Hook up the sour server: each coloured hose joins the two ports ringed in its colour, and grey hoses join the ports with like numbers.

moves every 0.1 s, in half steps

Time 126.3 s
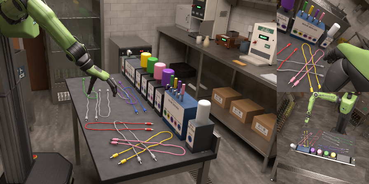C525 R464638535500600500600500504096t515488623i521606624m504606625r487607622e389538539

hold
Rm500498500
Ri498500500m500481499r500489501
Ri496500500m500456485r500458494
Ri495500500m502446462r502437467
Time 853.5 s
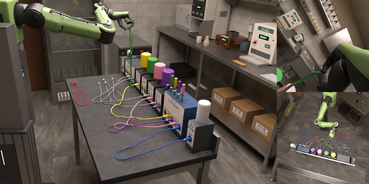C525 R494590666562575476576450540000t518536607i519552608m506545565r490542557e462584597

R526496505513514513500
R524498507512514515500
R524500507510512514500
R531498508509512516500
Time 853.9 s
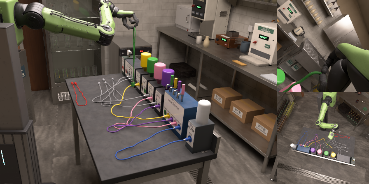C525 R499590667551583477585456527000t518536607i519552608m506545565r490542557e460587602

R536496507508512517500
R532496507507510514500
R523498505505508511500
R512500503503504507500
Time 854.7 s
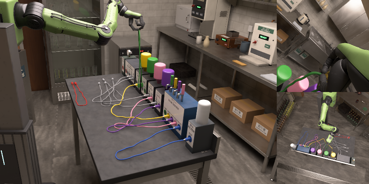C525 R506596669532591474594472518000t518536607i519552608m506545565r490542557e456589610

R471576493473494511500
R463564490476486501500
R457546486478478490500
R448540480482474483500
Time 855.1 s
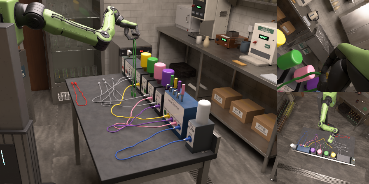C525 R498610666535585461592477532000t518536607i519552608m506545565r490542557e455596606

R441542477488474482500
R433550475496476485500
R427558473502478489500
R426562470509482497500
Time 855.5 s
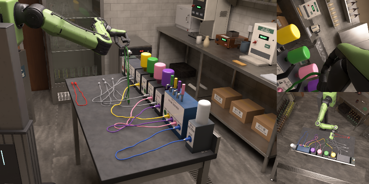C525 R484620661552578466581468550000t518536607i519552608m506545565r490542557e457598593

R429564470514488504500
R431566471515492510500
R432566472515496517500
R435568471514496519500
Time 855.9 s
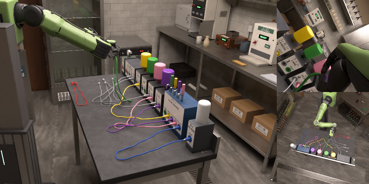C525 R469635654549584478579467552000t518536607i519552608m506545565r490542557e457601584

R437570472513494520500
R438572474511494524500
R438574474510496525500
R440574475507492526500
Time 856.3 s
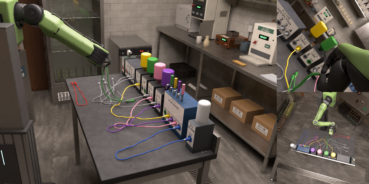C525 R456650649535593488581476553000t518536607i519552608m506545565r490542557e453607575

R440576475504488527500
R443576477504488527500
R443578477503486528500
R444580475501486527500
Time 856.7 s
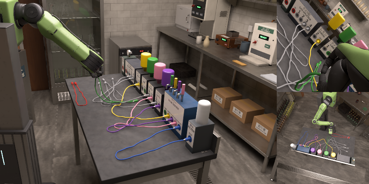C525 R442667643517598493579491560000t518536607i519552608m506545565r490542557e448613565

R444580475501486527500
R446580476501486524500
R444580475499486523500
R442576476500486522500
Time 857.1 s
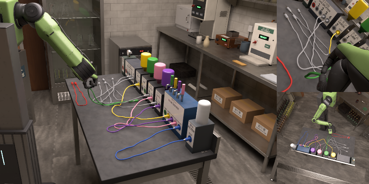C525 R432683639501600494574503568000t518537607i519552608m506545565r490542557e438620555

R442574476500484519500
R448570477498482513500
R454564482499482512500
R467546488501482506500
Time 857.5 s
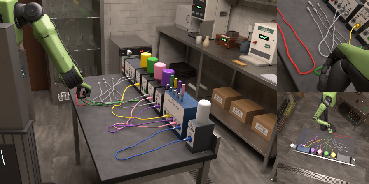C525 R418700634488599493562513577000t518537607i519552609m506545565r490542557e426627549

R481528492501484503500
R491514496500492500500
R497504498
hold
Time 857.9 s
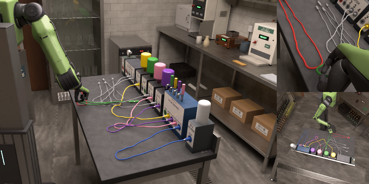C525 R416704633488599492556514582000t518537607i519553609m506545565r490542557e423629547

hold
hold
Rt499498500i499503499m500499502r500499502
Rt499488501i498516500m500500506r500499505
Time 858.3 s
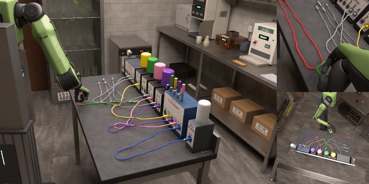C525 R416704633488599492556514581000t518536607i519553608m506544565r490542558e423629547

Rt498481501i497524499m500499504r500498508
Rm500500502r500499506
Rt499490499m500500505
Rt499496499r500500501
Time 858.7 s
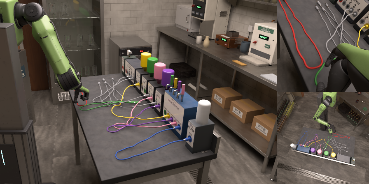C525 R416704633488599492556514581027t516518608i516576608m507544571r490540565e423629547

Rt500499499
hold
hold
R500480500501500498500
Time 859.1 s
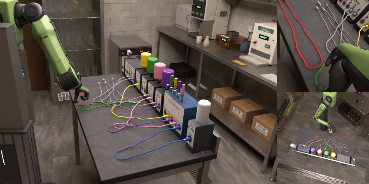C525 R416703633488599492556514581029t516517607i516577607m506544574r490540566e423629547

R502456501502500497500
R502440501502500497500
R502432501503500495500
R500430500503500495500
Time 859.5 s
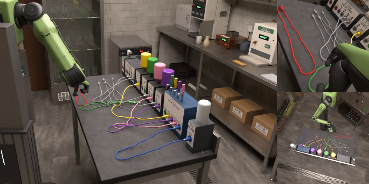C525 R417690633491599494557510582029t516517607i516577607m506544574r490540566e430623547

R497434498502500497500
R494446498502500497500
R495460497
R497478498501500498500
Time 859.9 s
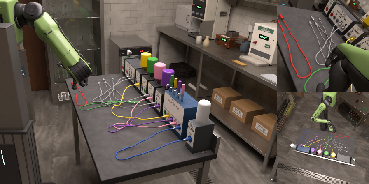C525 R416679633493600496557507582029t516517607i516577607m506544574r490540566e437617548

hold
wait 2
Rt500499501i499501502
Rt502495508i499507510
Rt502486515i499517516
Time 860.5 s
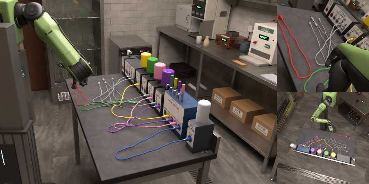C525 R416679633493600496557507582032t516515609i515580612m506544574r490540566e438617548

Rt501478515i500522513
Rt498477508i501516506
Ri501510500
Rt498494499
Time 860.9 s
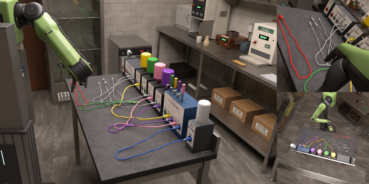C525 R416679633493600496557507582070t516489623i515604624m506544574r490540566e438617548

hold
hold
R513496502501508498500t500511501i500492501
R527490506501518498500t500516501i500488501
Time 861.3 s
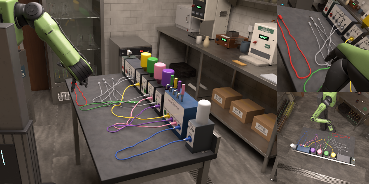C525 R417678633493600496559507581067t515491624i516603625m506544574r490540566e439616548

R539486509502526497500t500514501i500488501
R547484512505532496500t500512500i500492499
R551480514508534496500t500513500i500491499
R551478514509534494500t500513500i500489500
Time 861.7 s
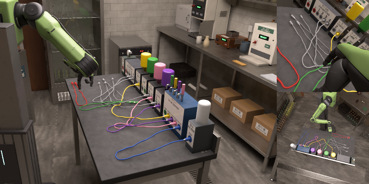C525 R426675635495600501575503566041t515510625i516588625m506544574r490540566e445612554

R552476515509534494500t500511500i500488500
R551476517510532492500t500509500i500488500
R551474517511532491500t500500499i500495500
R549474516513532492500t500503499i500495499m500500499r500500499
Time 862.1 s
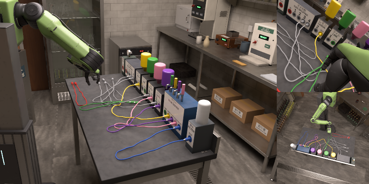C525 R438670639502600509589494544023t515521624i516574625m506544574r490540566e450607560

R548474515514532493500t500501500i500497500m499500500r500500501
R548474515514532490500t500503500i500496500r500500501
R548474515514530490500t500500501i499500500
R548476515516530491500t500504499i500496499m500500499r500500499
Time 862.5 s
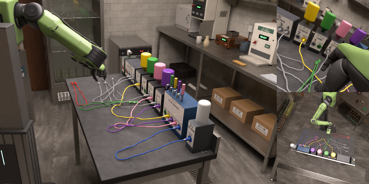C525 R449665642511598518597485521020t515522624i516571625m506544574r490540566e453605564

R549476513516530491500t500502500i500498500m501500500r500500499
R549476513514530490500t500503500i500497500
R551476514514530490500t500505499i500495499m500500497r500500497
R549476516516532491500t500501500i500499500m500500501r500500501
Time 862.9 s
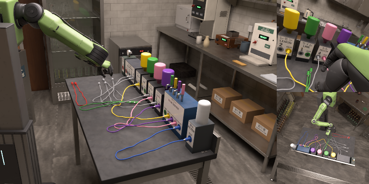C525 R460660646523594525597477496014t515526624i516567625m506544573r490540565e454604569

R548476515516530491500t500498501i500502501r500500501
R549476513516530491500i499503501m500500502
R549474513516530491500
R546474511517530492500
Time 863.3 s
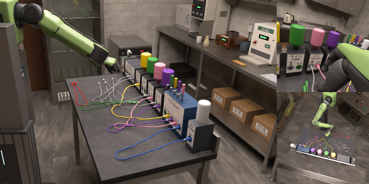C525 R471654649535589529592473471017t515524625i515569626m506543574r490540566e454605574

R543474507517530492500
R542476506516528491500
R537478505512524493500
R528482504511520495500
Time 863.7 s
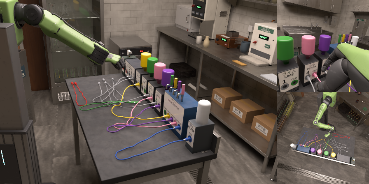C525 R481649651546583530582473449017t515524625i515569626m506543574r490540566e454606578

R516490501507512497500
hold
hold
R498498499
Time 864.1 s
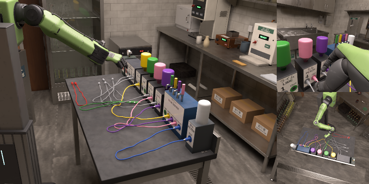C525 R483648651549582530579473444017t515524625i515569626m506543574r490540566e454606580

hold
hold
B498500505
B492500516
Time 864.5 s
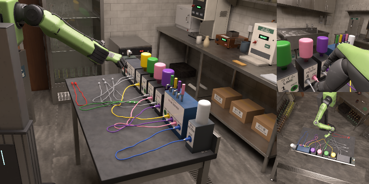C525 R482648652549582531579473445017t515524625i515569626m506543574r490540566e454606580

B487500527
B487500528
B492500516
hold
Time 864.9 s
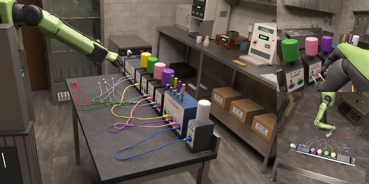C525 R476647655547582534583473450017t515524625i515569626m506543574r490540566e453606583

hold
hold
hold
hold
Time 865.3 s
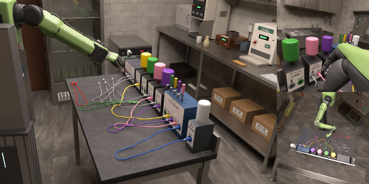C525 R476648656547582533583473450017t515524625i515569626m506543574r490540566e453606583

hold
R500506500e500506500
R499518502e500518500
R499532502e500532500
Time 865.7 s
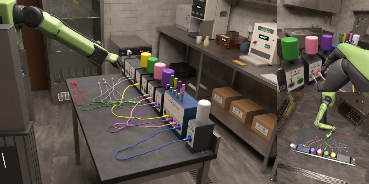C525 R476649656547582533583473450017t515524625i515569626m506543574r490540566e453607583

R500542500e500542500
R500552500e498548499
R499554502e498548499
R499550502e498546499
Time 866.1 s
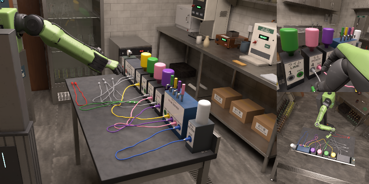C525 R476662656546582534583474450017t515524625i515569626m506543574r490540566e453617582

R497544501e500544500
R497544501e500544500
R499544502e500544500
R499544502e500544500
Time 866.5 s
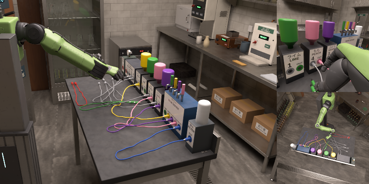C525 R476671656546582534583474450017t515524625i515569626m506543574r490540566e453627582

R499544502e500544500
R499544502e500544500
R499542502e500542500
R497532501e503540502
